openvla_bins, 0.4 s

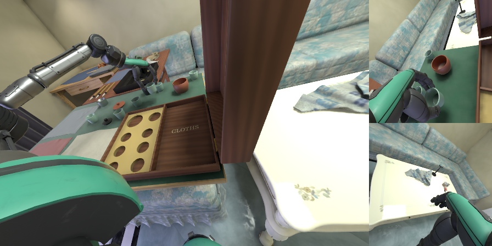R 357 16 -42, 28 70 66, 61 -66 44, 96, tips 15 -12 123, 21 106 124, 4 106 125, -13 107 122, -28 104 102. L -160 -179 568, 28 70 66, -70 62 -36, 40, tips 16 -18 124, 24 -72 125, 6 -74 126, -10 -43 56, -22 -42 51. Base. Head 42 25. Camera 1065, -28 -69 -66

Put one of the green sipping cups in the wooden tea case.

128 128 128 128 128 128 255 128 128 128 128 128 128 128 128 128 128 128 128 128 128 128 126 159 81 135 146 145 67 128 128 128 128 128 128 128 128 128 128 128 128 128 128 128 128 128 128 128 128
